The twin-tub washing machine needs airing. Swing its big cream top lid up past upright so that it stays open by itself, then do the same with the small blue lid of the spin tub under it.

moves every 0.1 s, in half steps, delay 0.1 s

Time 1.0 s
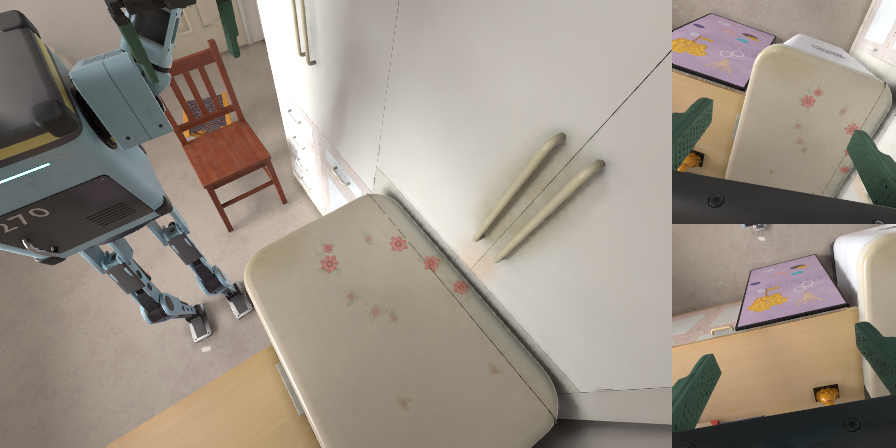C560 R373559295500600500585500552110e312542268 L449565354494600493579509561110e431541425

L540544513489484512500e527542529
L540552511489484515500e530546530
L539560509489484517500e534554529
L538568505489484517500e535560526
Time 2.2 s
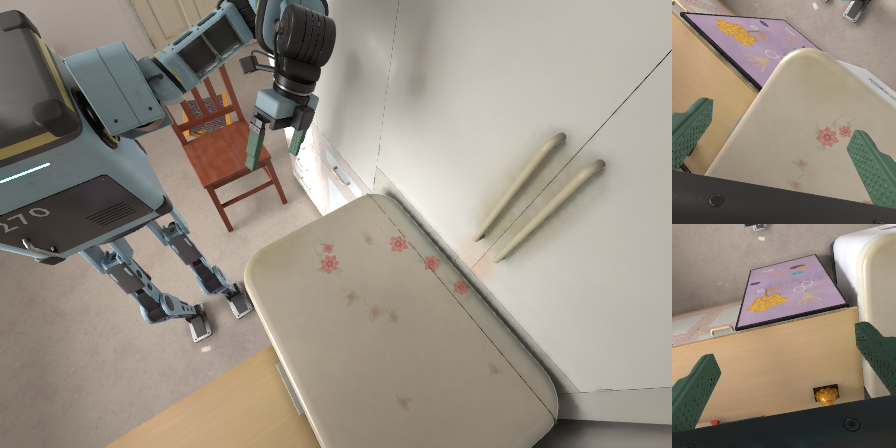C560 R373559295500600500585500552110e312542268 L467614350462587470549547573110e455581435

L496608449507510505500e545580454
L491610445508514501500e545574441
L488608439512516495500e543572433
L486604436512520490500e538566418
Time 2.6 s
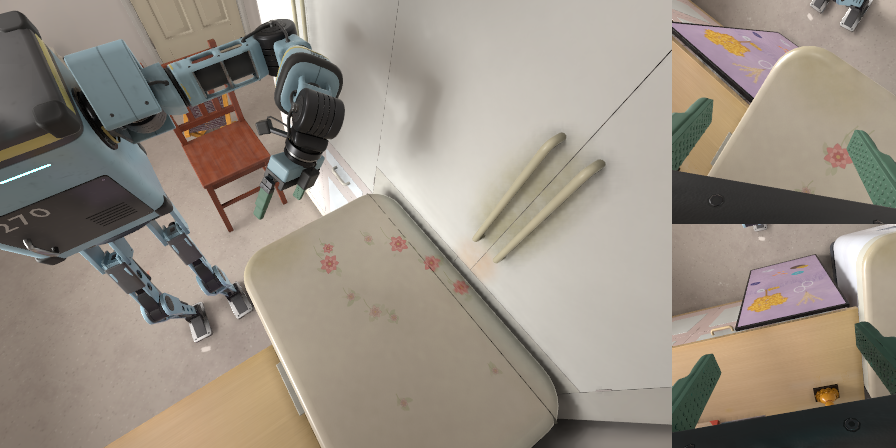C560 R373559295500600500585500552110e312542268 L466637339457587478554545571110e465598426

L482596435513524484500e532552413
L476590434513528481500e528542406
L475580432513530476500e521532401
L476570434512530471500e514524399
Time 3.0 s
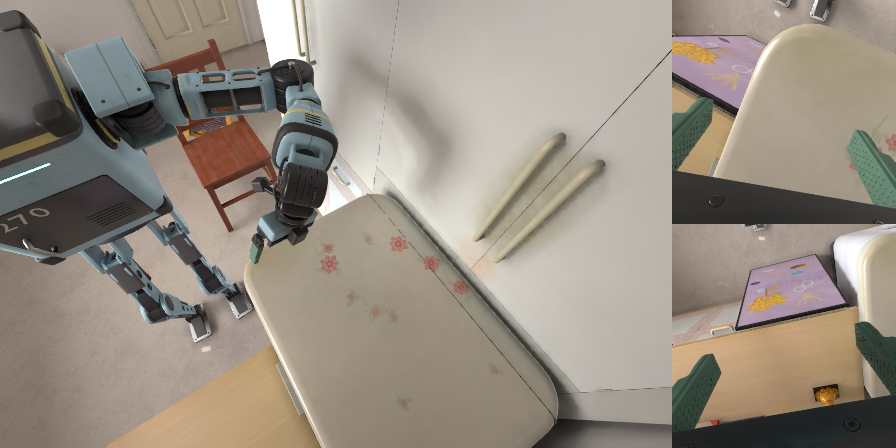C560 R373559295500600500585500552110e312542268 L462658325464593495571531563110e472610407

L477560433510530468500e509512399
L479554434510532465500e505506397
L483542436508532462500e499496399
L487530438506532461500e493488404
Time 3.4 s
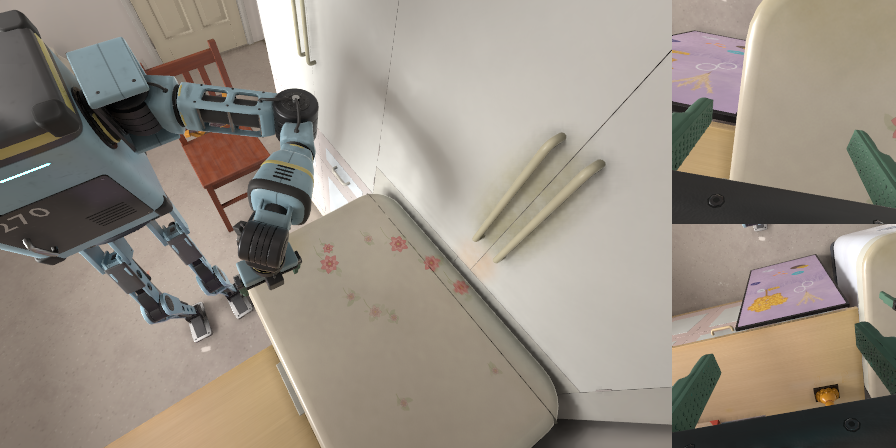C560 R373559295500600500585500552110e312542268 L458670311488599509589507546110e475614384

L491520440505530459500e488482411
L496512443502530459500e483478415
L501506445501528460500e481474422
L502498446501526460500e478472427
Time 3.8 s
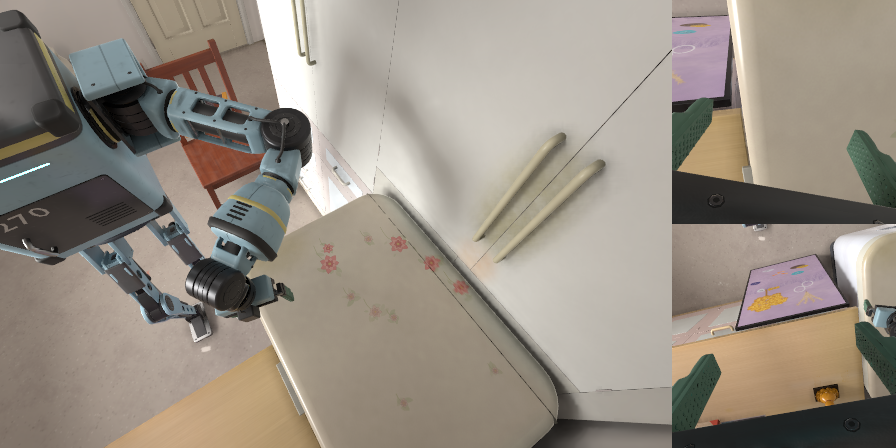C560 R373559295500600500585500552110e312542268 L457674298520597512595478524110e473610364

L504492449499526462500e476470434
L504486452498526463500e475468440
L505484456499522464500e475470448
L505480459499520467500e474474454
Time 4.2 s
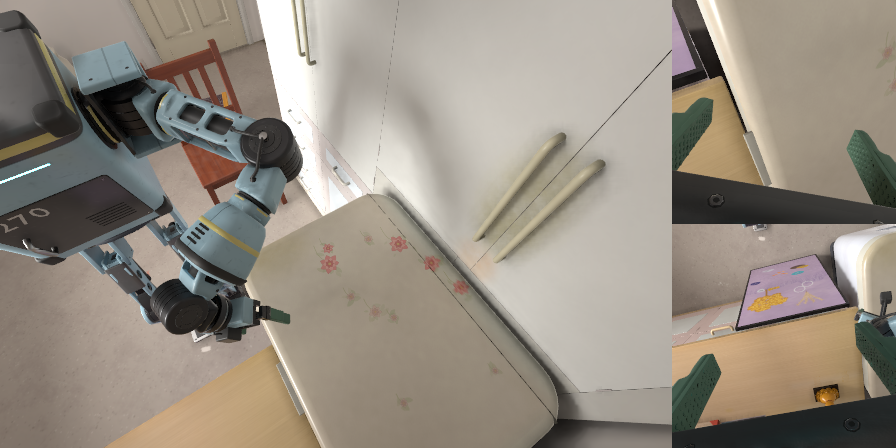C560 R373559295500600500585500552110e312542268 L458672286551586505586449505110e467603347

L506478461497518471500e478474461
L504482468498516476500e480478467
L502480472498512478500e482480473
L503480476496510483500e483482480
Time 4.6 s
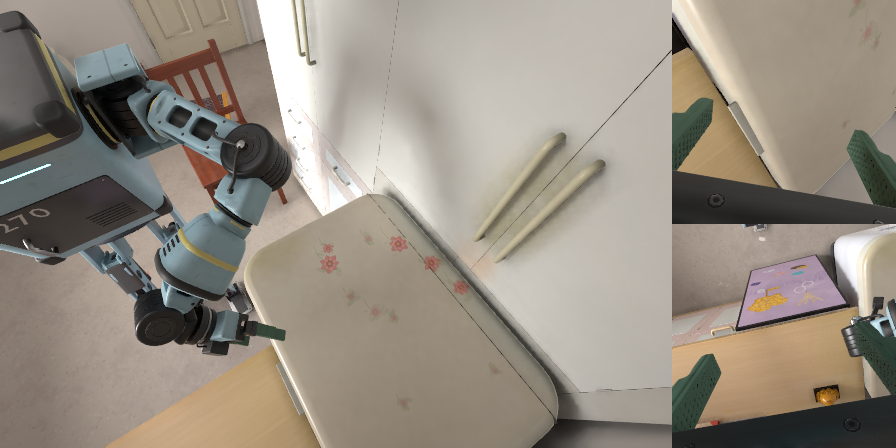C560 R373559295500600500585500552110e312542268 L460668279565576497576435496110e464599341

L503490485498508486500e487490485
L501490489499506490500e492490491
L499498496
hold
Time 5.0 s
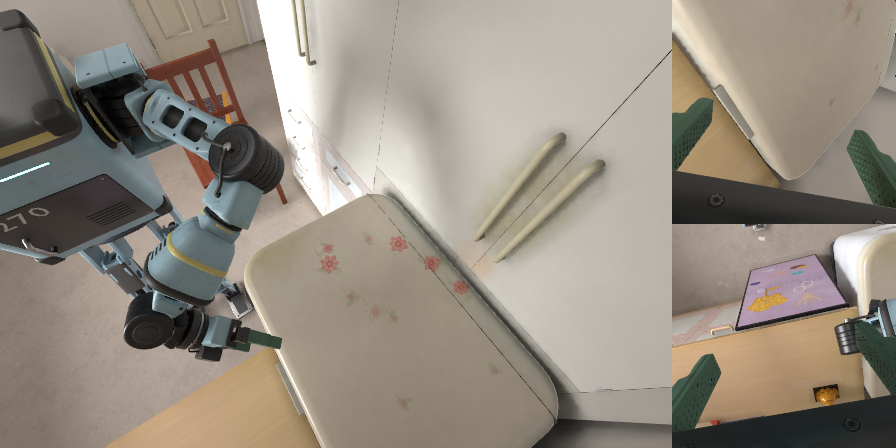C560 R373559295500600500585500552110e312542268 L460666276572569493569428493110e461596337

hold
hold
hold
L499536493497502487500
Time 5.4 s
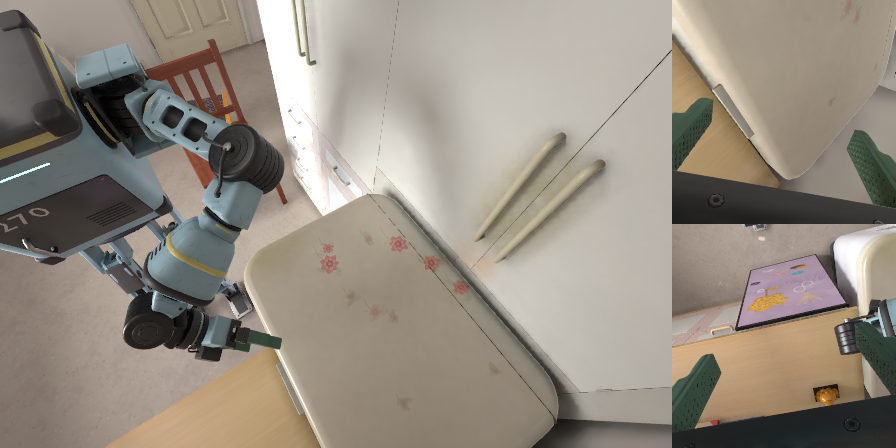C560 R373559295500600500585500552110e312542268 L460665276572569493569428493110e461596337

L500570484497506474500
L503588476496506467500
L513580468494506468500
L520568468494506471500
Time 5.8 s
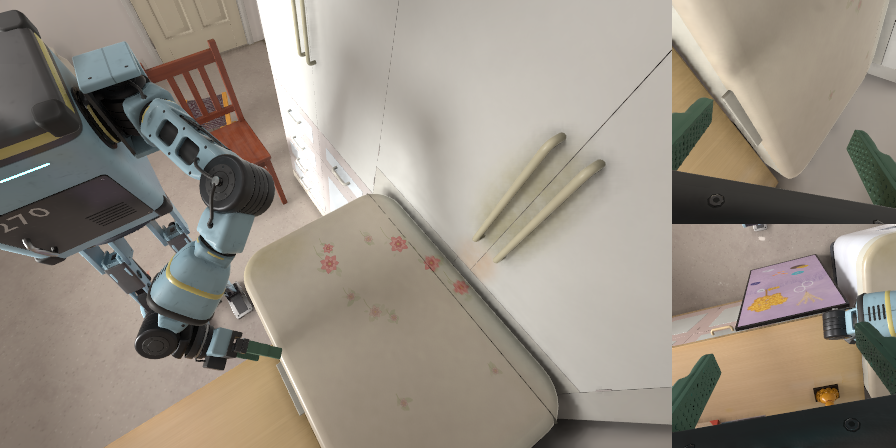C560 R373559295500600500585500552110e312542268 L461679272583555489554416493110e455604330

L525548468495506475500
L531532471
L532520476499502496500
L532508479
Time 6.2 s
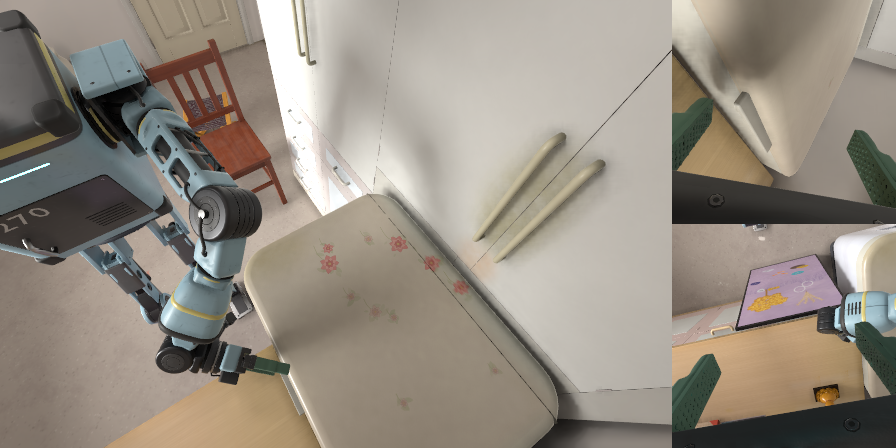C560 R373559295500600500585500552110e312542268 L467689266589542486542409494110e448614323

L527502485
L521488490
L513480494
L505470496
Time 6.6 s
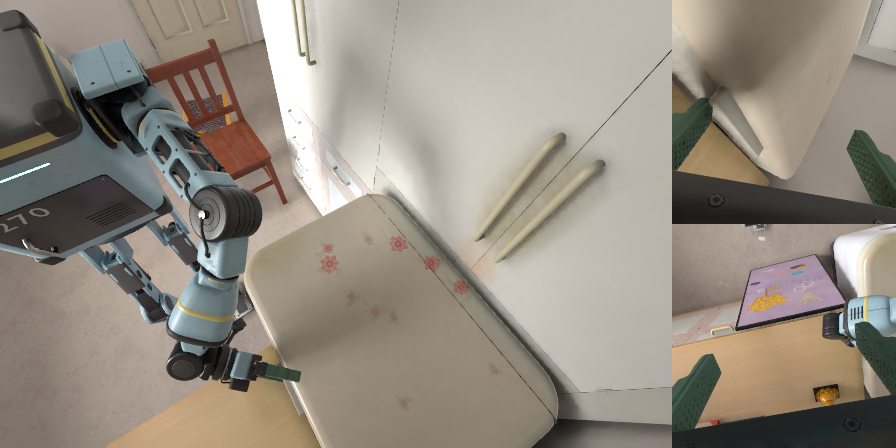C560 R373559295500600500585500552110e312542268 L472688263590542485541409493110e448615323

L502460499
L504444502500498497500
L511430507499496496500
L523414515499496496500
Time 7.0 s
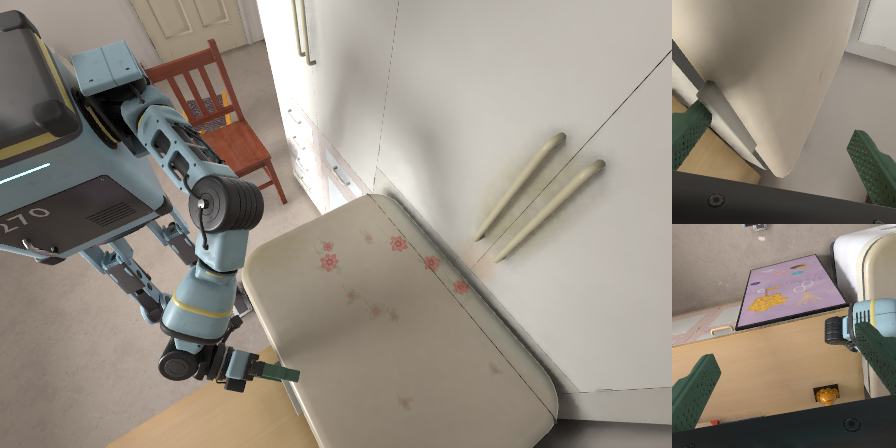C560 R373559295500600500585500552110e312542268 L472679263590542486541409493110e450609324

L539404525499494496500
L549398530500494494500e535438541
L547392528502494493500e532438544
L544390528502494493500
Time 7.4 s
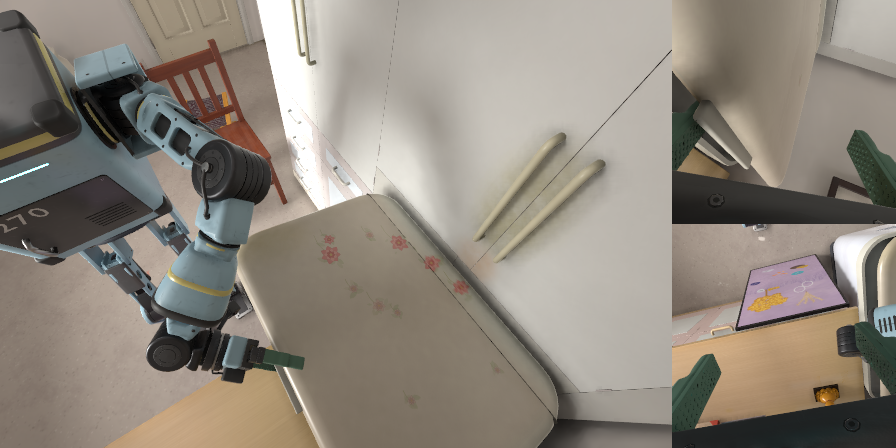C560 R373559295500600501585500552110e312542268 L478659267591540489540409496110e456596330

L538390523500494494500
L539390525500494494500
L543392526499494493500
L548394533498492494500
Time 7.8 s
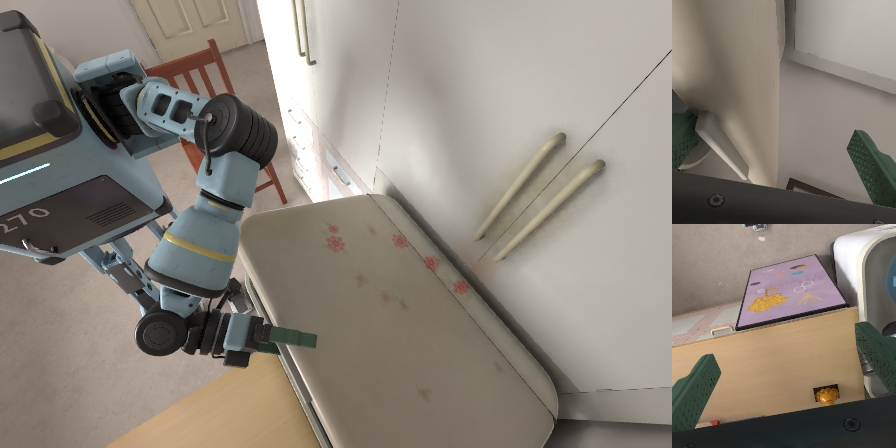C560 R373559295500600501585500552110e312542268 L485636272592537492537407497110e460583339

L552398534495490494500
L558402540492488494500
L560404544491486492500
L564408548488486492500
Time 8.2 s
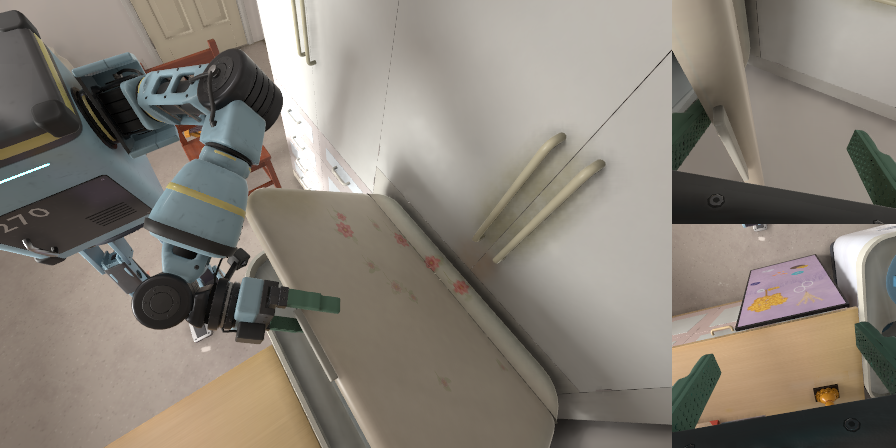C560 R373559295500600501585500552110e312542268 L496615279594535498535406504110e462573350

L567414551485486492500
L570420556484484490500
L572424557482484491500
L576430559482484491500
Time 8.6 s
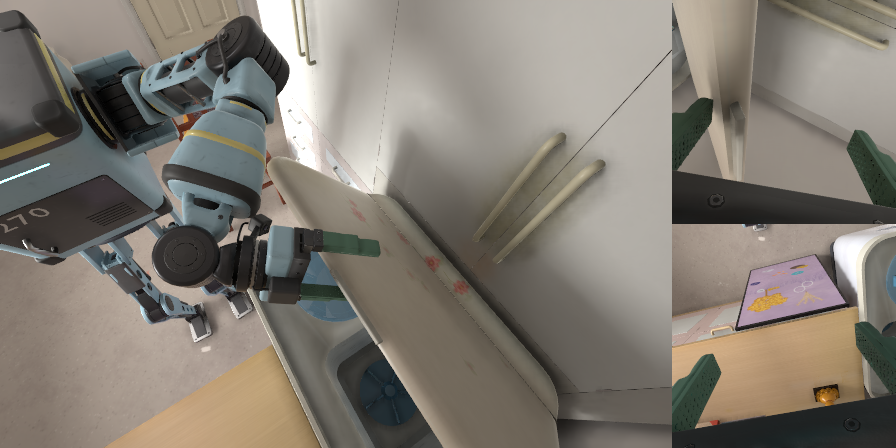C560 R373559295500600501585500552110e312542268 L509598290595529504528406518110e465568362

L578434562481484490500
L580442564483486489500
L581448565484486490500
L585454567484486490500
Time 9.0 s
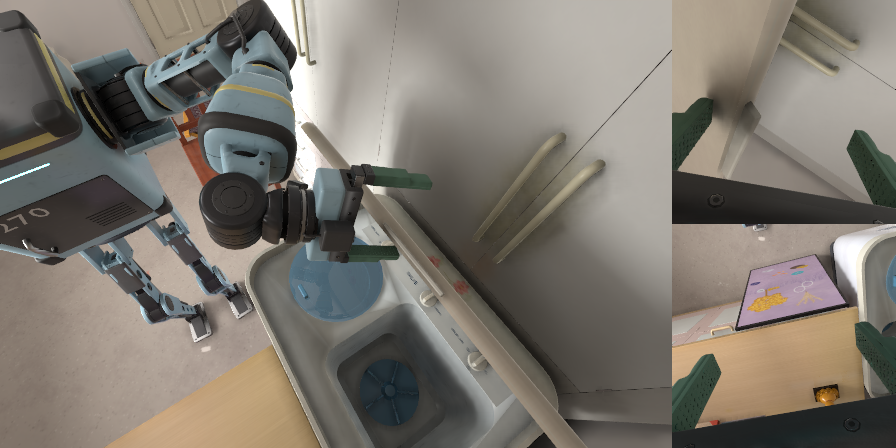C560 R373559295500600501585500552110e312542268 L526585303596524511519408533110e467568373

L587460566484486490500
L584468563487488490500
L584474560489492491500
L575482552492496491500
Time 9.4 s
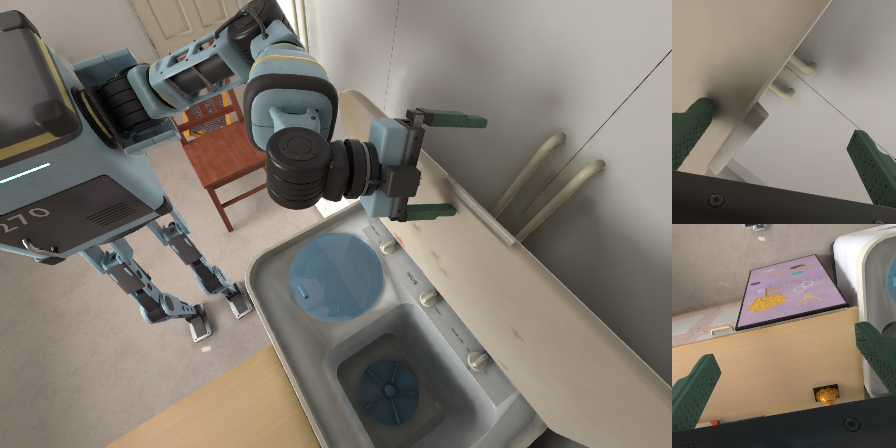C560 R373559295500600500585500552110e312542268 L543577317597519517510411545110e469570381

L568486547494498492500
L560490541
L556494536
L547498528499500498500
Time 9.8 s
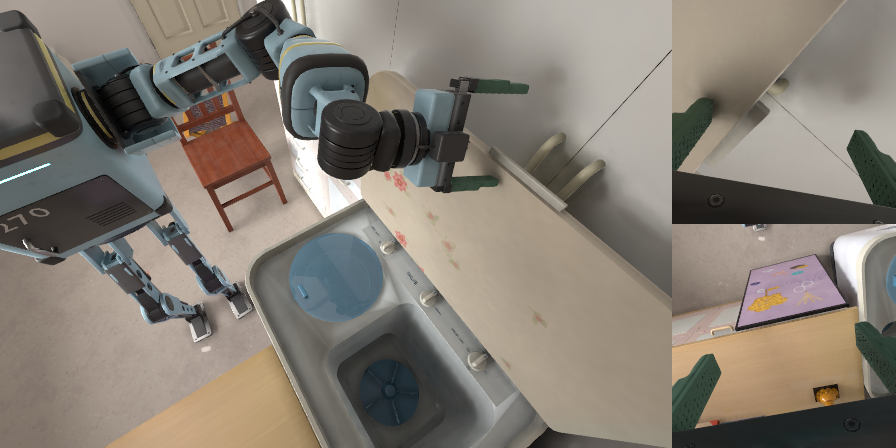C560 R373559295500600500585500552110e312542268 L557574327597516518506413549110e470573386

L538500523
L531500518
L526500515
L515500508
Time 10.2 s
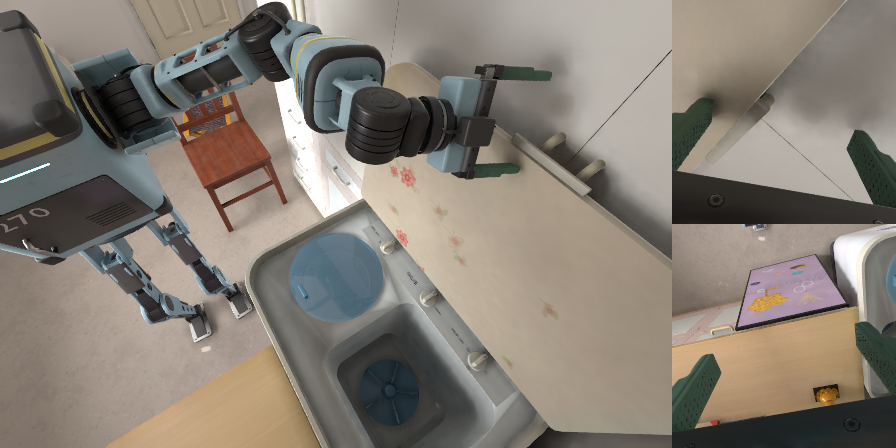C560 R373559295500600500585500552110e312542268 L565574332597516518505413549110e471575387

hold
hold
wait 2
L473522486494498505500
L447544474483496511500
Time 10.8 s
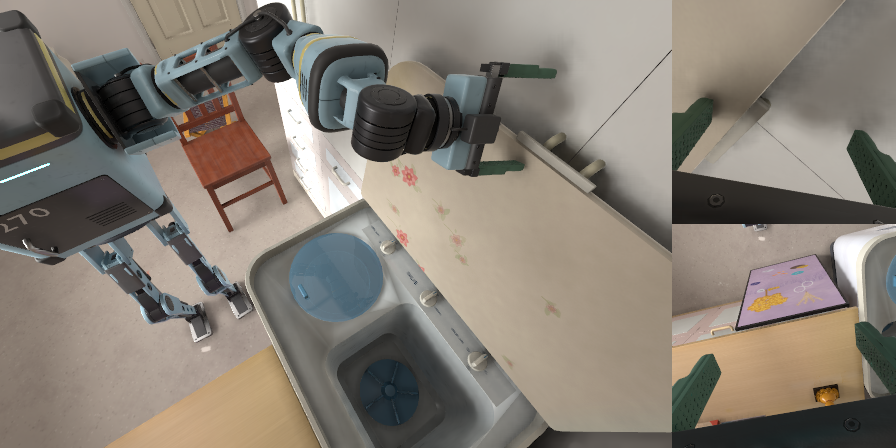C560 R373559295500600500585500552110e312542268 L566574333597516518505413549110e471575387

L432560469479496515500
L426568471477494516500
L423574476476492518500
L422578479474492519493
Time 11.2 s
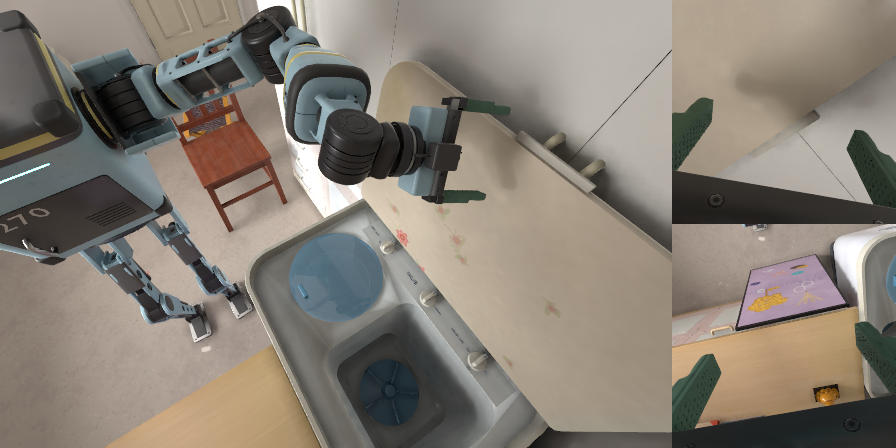C560 R373559295500600500585500552110e312542268 L553586327595527518511422561110e471577388

L424580481474490519500
L424584481477488519486e502508490
L423582483477486519500
L423584486477486519492
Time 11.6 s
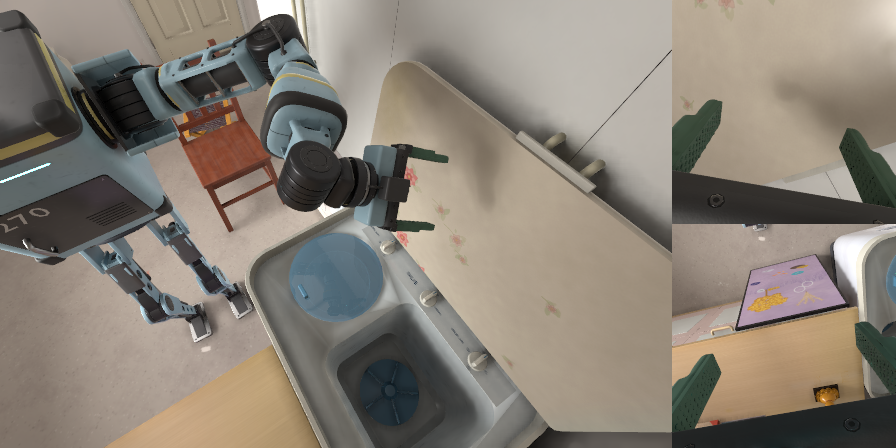C560 R373559295500600500585500552110e312542268 L537602322589542518515436575096e472580388

L427584488477484519500
L427584488477482519492
L426584489479480518500
L426586489479480518492
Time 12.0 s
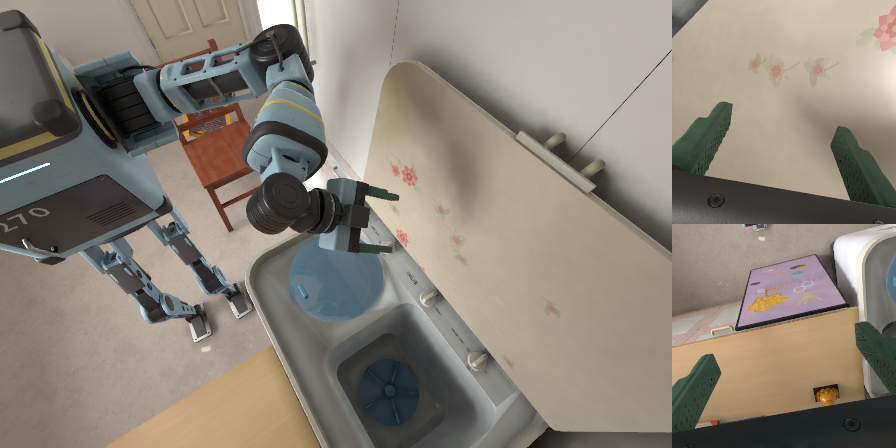C560 R373559295500600500585500552110e312542268 L521620319580556519513452587080e473583386

L427588491479478518500
L427588494479476518494
L431584495479476518500e502516480
L431584495479476518496e502520480
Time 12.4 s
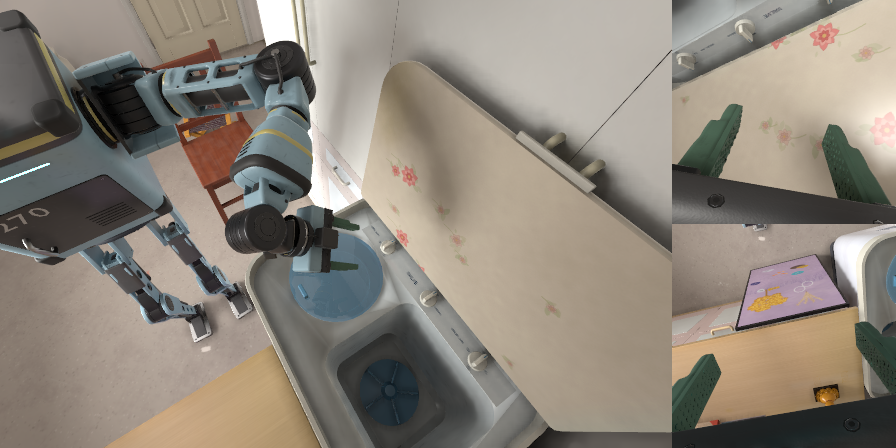C560 R373559295500600500585500552110e312542268 L505639317570569521503468595066e474588381

L432584494480474517500e502526477
L436584496482472515500
L436582496482472515500
L441582498482472515500
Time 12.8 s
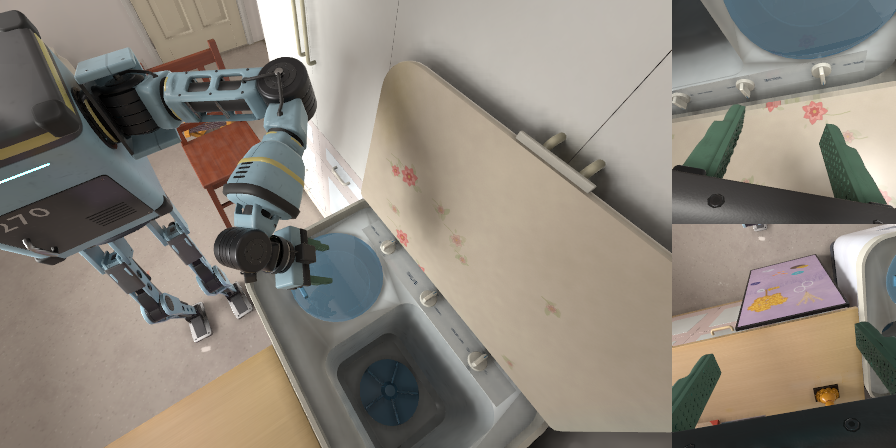C560 R373559295500600500585500552110e312542268 L489659316556580522485484597062e475595375

L443580498483470514500
L448580500485470513500
L450580500483470511500
L457578502483470511500
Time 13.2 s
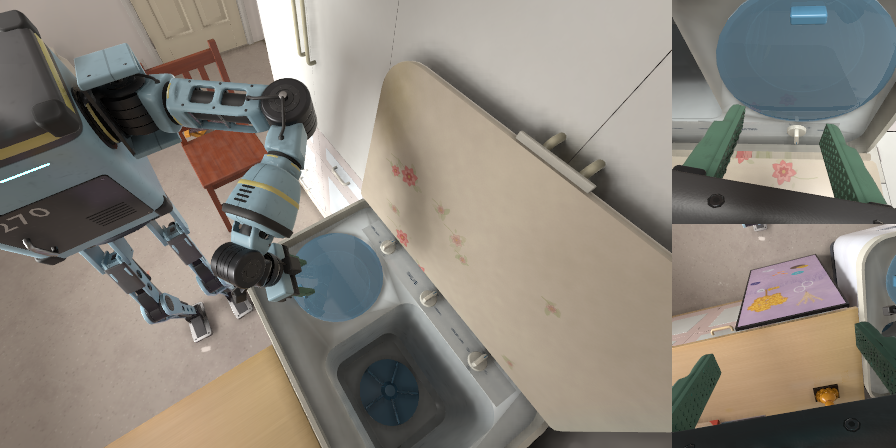C560 R373559295500600500585500552110e312542268 L478674315544587522467492594062e475601372

L469576503485472513500e499530496
L480568504486474512500
L490542503492484506500
hold
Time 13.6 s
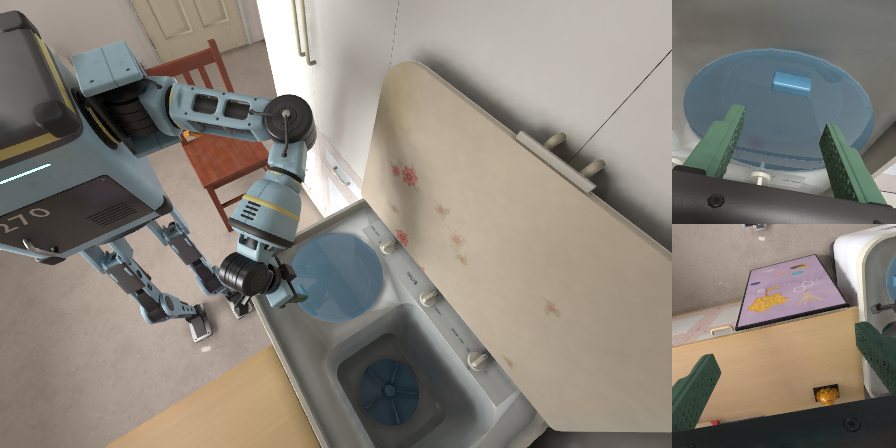C560 R373559295500600500585500552110e312542268 L471690316533592521448499585062e475608371

hold
hold
L508522506
L513544512
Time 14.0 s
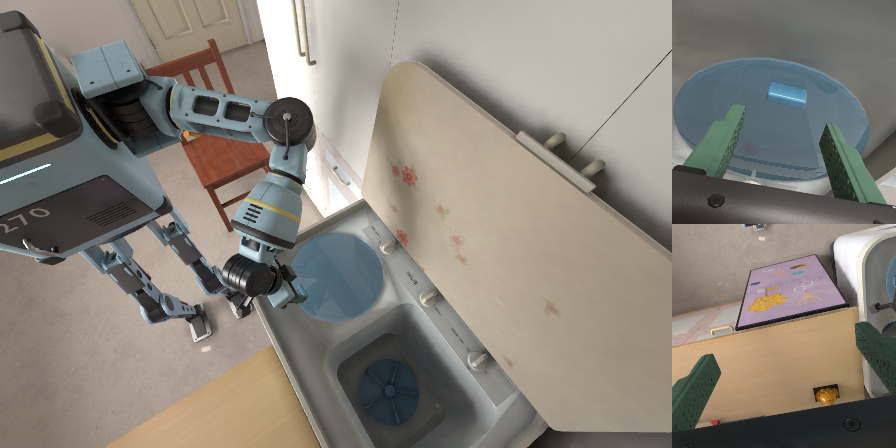C560 R373559295500600500585500552110e312542268 L471692316532593520446500584062e475609371

L514550514
L513540510
L512534508
L509530508
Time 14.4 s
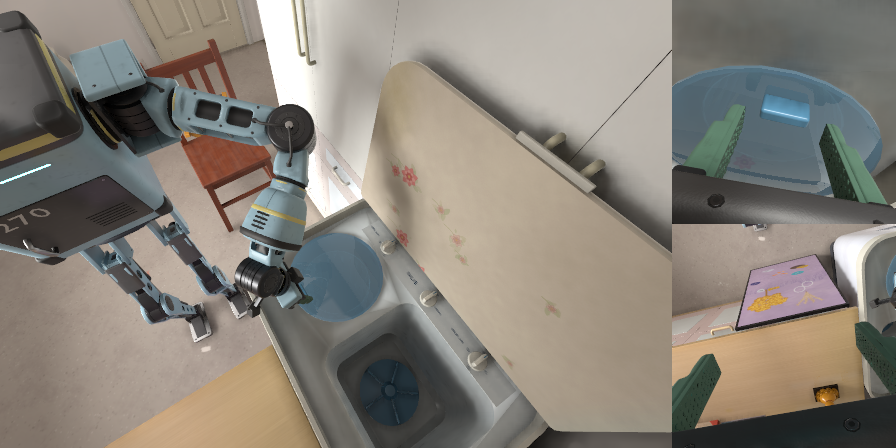C560 R373559295500600500585500552110e312542268 L474702319532593521446500584062e474613372

L505518503
L503506500
hold
L500500500500500500495
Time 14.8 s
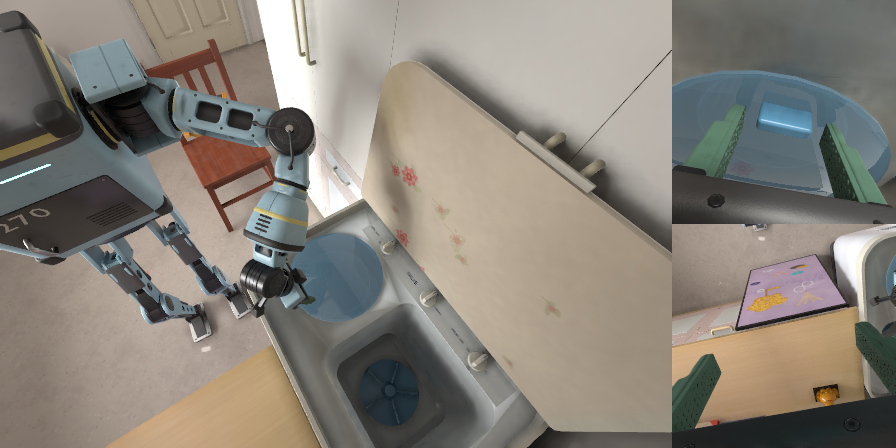C560 R373559295500600500585500552110e312542268 L475705319532593520446500584062e474615372

hold
L500500500500500500495
L500500500500500500495
L500500500500500500495
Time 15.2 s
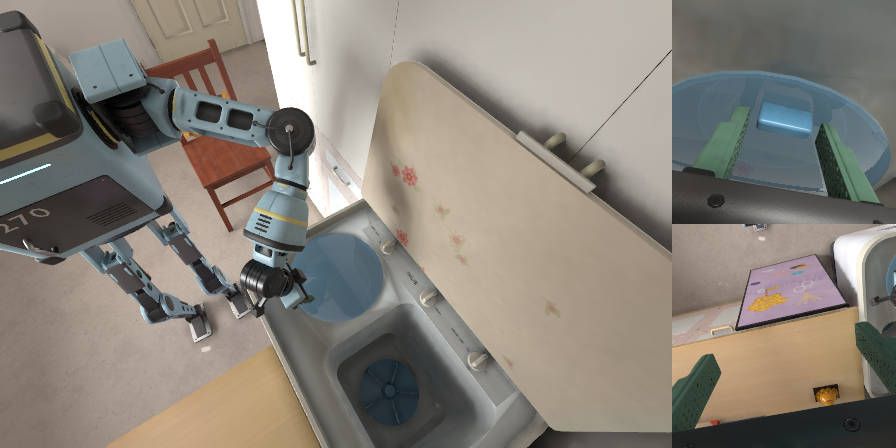C560 R373559295500600500585500552110e312542268 L475705319532593520446500584052e474615372

L500500500500500500495
L500500500500500500495
L500500500500500500495
L500500500500500500495
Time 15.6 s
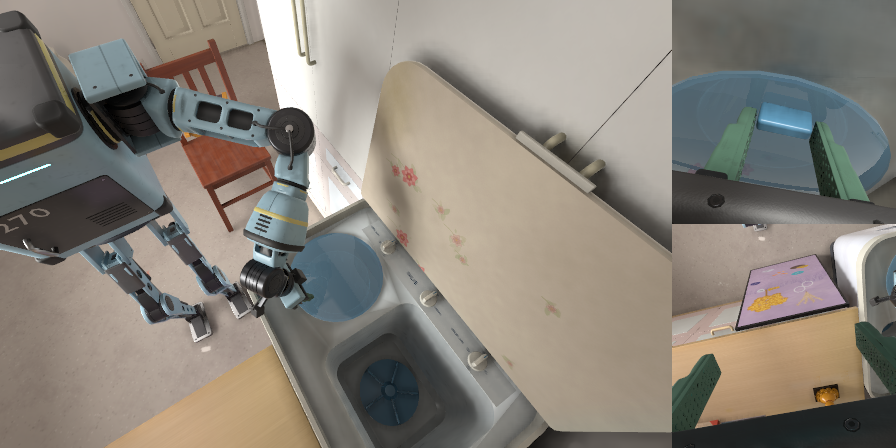C560 R373559295500600500585500552110e312542268 L475705319532593520446500584042e474615372

L500500500500500500495
hold
L500500503500500500495
L500496503
L501476504498500501500
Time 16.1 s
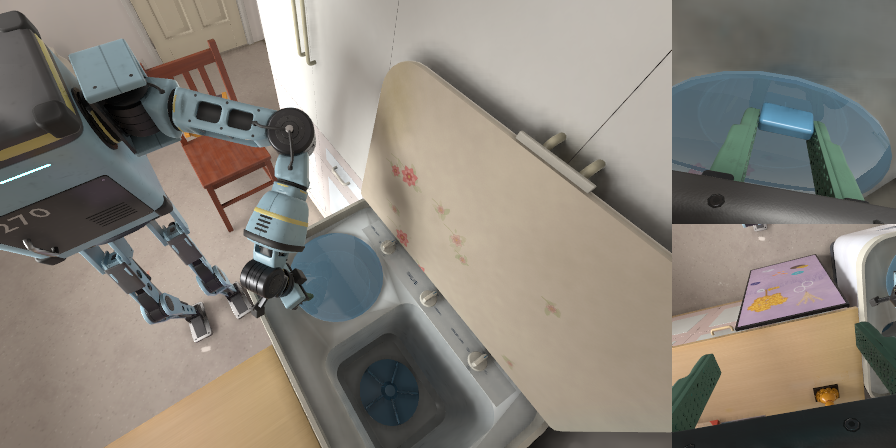C560 R373559295500600500585500552110e312542268 L475705319532593520446500584039e474615372

L505452506497500503500
L511428509497500503500
L517414514497498503500e508458543
L527404519495498504500e505456553
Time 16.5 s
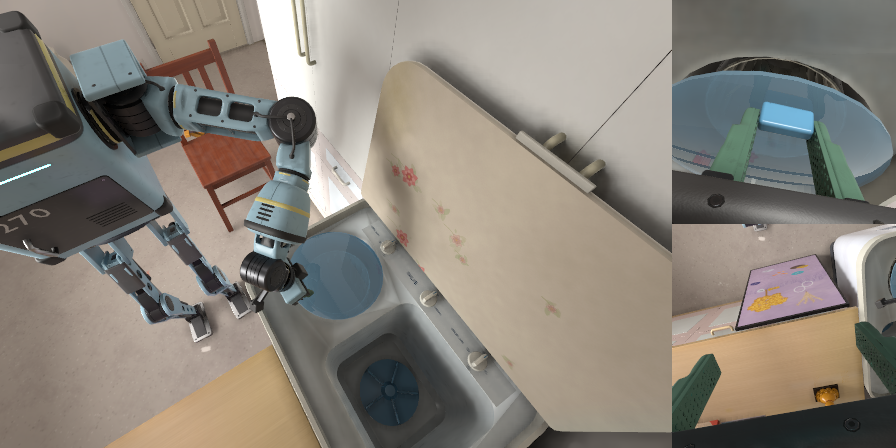C560 R373559295500600501585500552110e312542268 L476696320529594519447500585040e475611377

L533404524495498504500e503462563
L541406531495498504500e500470565
L550410534495498504500e497474565
L555416537497498505500
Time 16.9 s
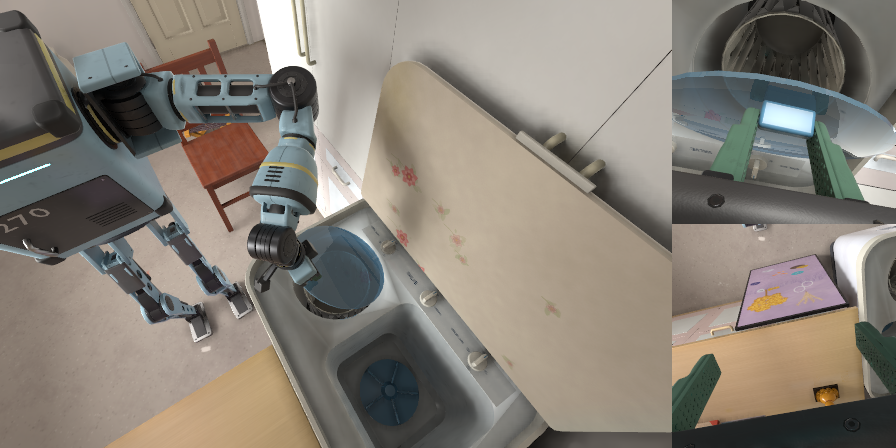C560 R373559294500600501585500552110e312542268 L483676324525596516447500585040e476602389

L562420542495500504500
L565430547495498504500
L571436550495498504500
L575444552495500504500
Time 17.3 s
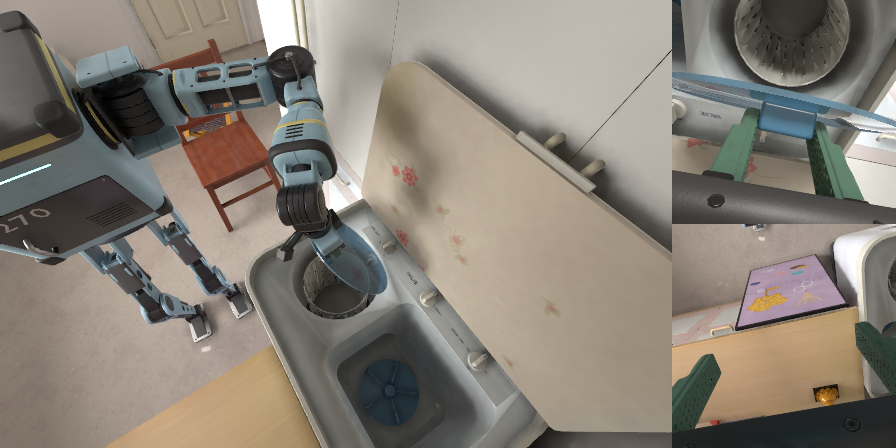C560 R374559294500600501585500552110e312542268 L496660332520597513447500585040e474599401

L578452555497498503500
L579460557497500503500
L579468557495500504500
L571478553
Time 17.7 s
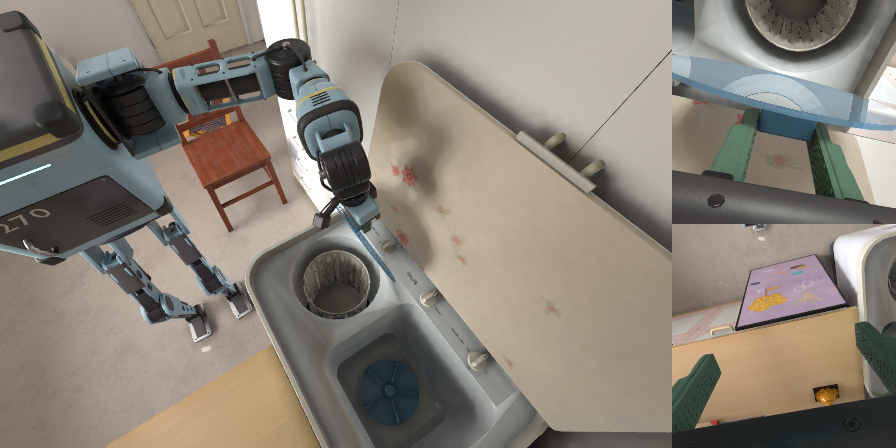C560 R374559294500600501585500552110e312542268 L513651343516598510447500585040e472599408

L563486547497500503500
L553490542
L545492538497500500500
L535494533
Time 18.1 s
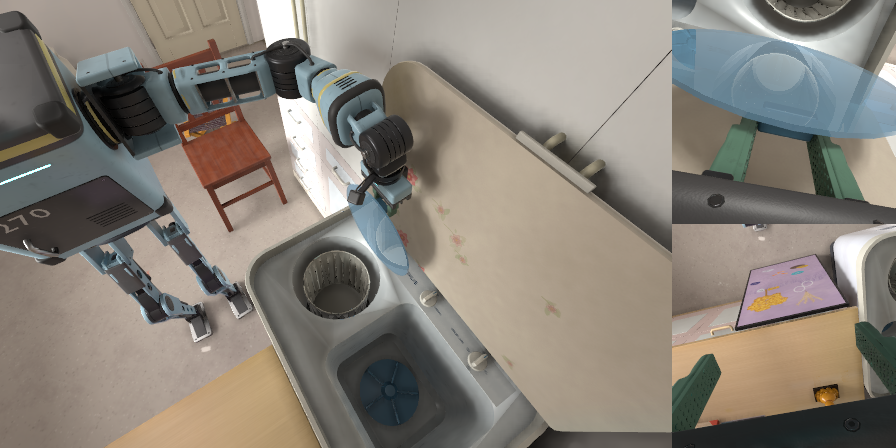C560 R374559294500600501585500552110e312542268 L527649351511599508447499585040e472599408

L529496528500500500500
L517494520
L504494515499498498500
L499492511
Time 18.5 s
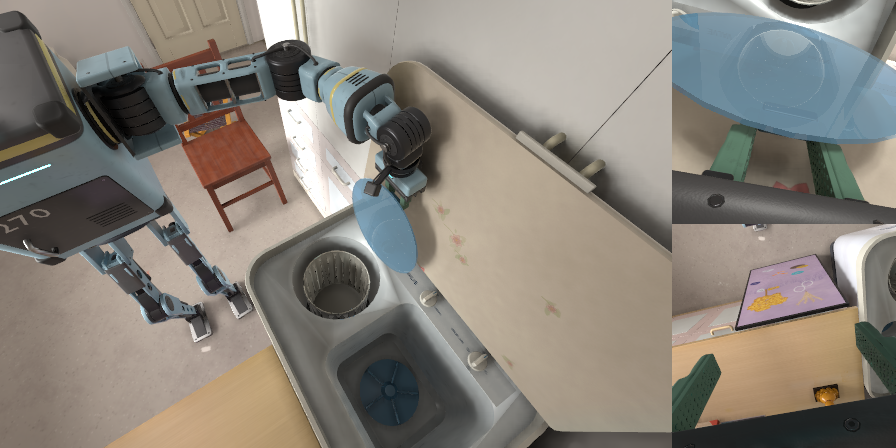C560 R374559294500600500585500552110e312542268 L533650355510599507447499585040e473599406

Le500492506
hold
hold
hold
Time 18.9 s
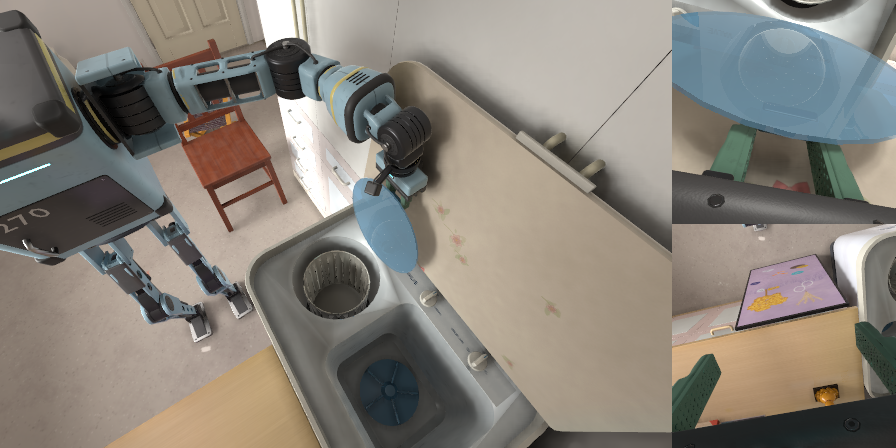C560 R374559294500600500585500552110e312542268 L533650355510599507447500585039e473598406

L498492510500498497522
hold
hold
L500500500500500500500
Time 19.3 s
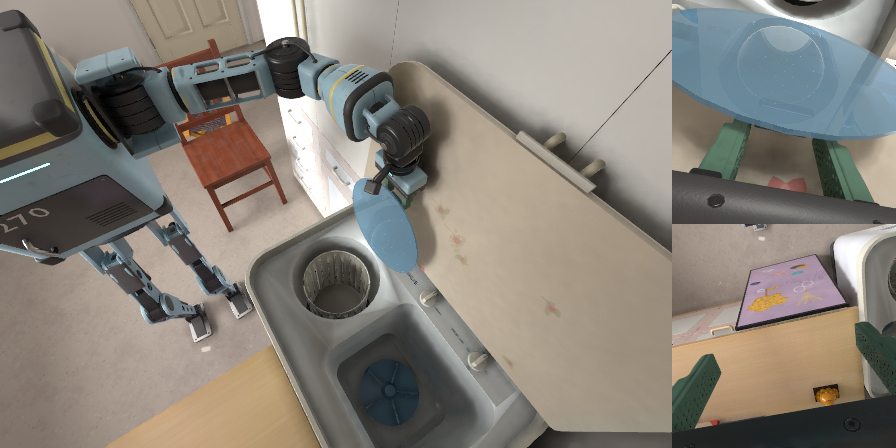C560 R373559295500600500585500552110e312542268 L533649356511599507446500584056e473598407

L503496497
L502468499
L497436500500500500520
L488416495499500498500
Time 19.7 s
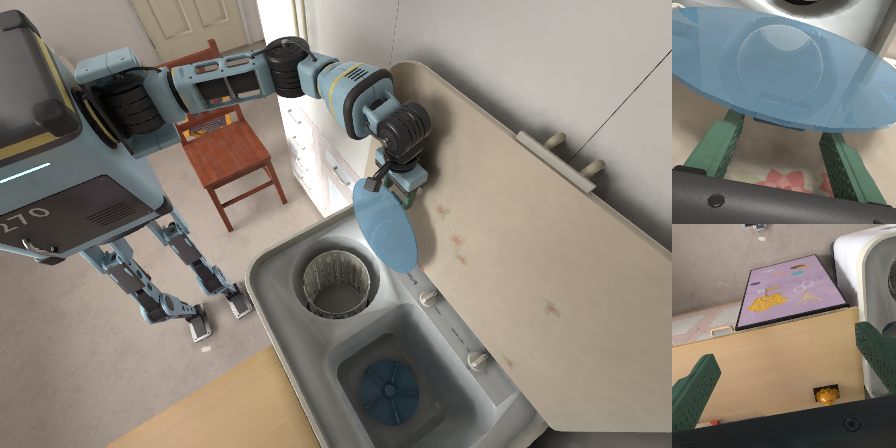C560 R374560294500600501585500552110e312542268 L533646356511599507446500584061e473598407

L474414485497500497540
L455432468494500490533
L435452453487500482520
L423474449486498480500
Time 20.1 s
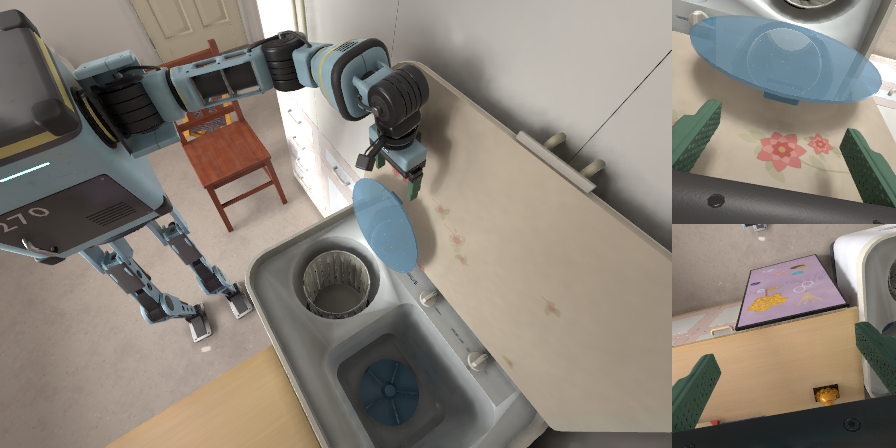C560 R373559295500600500585500552110e312542268 L528630353515599505446504584104e472595407

L418486449490498485500
L423496452494500492500
L436500457
L463502474497500500500
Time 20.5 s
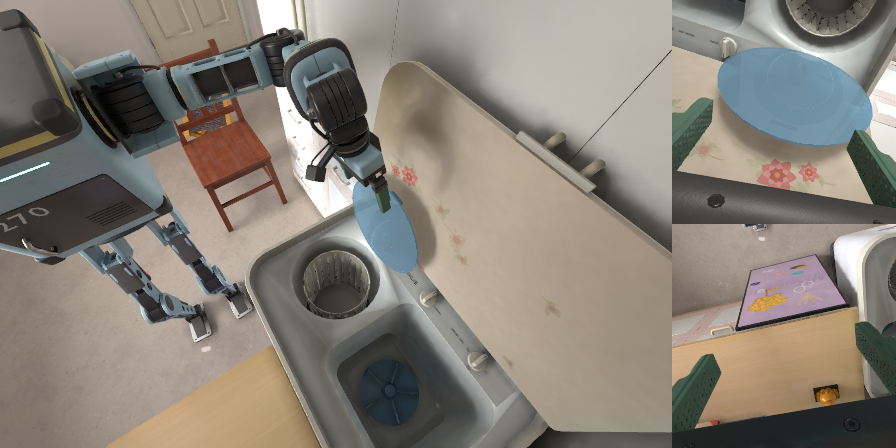C560 R373559295500600500585500552110e312542268 L511625342526596498447517583110e471596411

hold
hold
L500500500
hold
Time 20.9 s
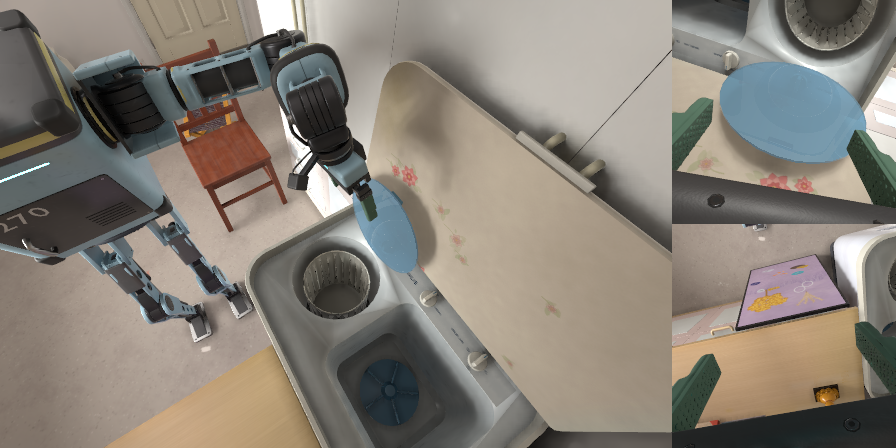C560 R373559295500600500585500552110e312542268 L507626338527596496447518583110e471596411

hold
hold
hold
hold
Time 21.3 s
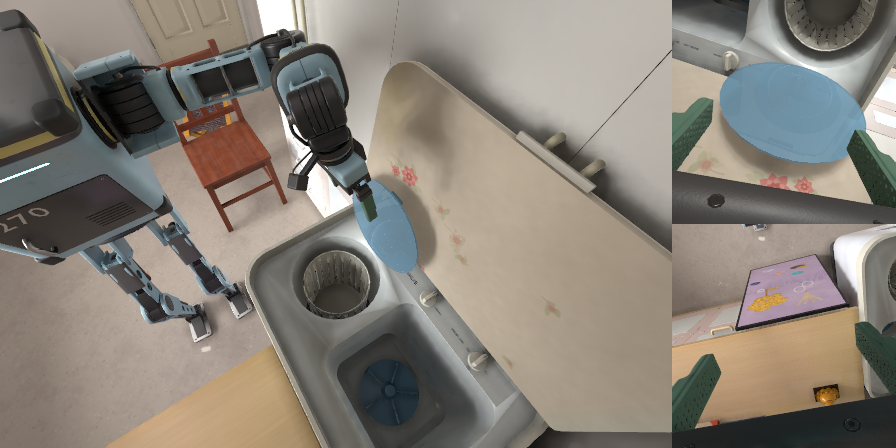C560 R373559295500600500585500552110e312542268 L507626338527596496447518583110e471596411

hold
hold
hold
hold
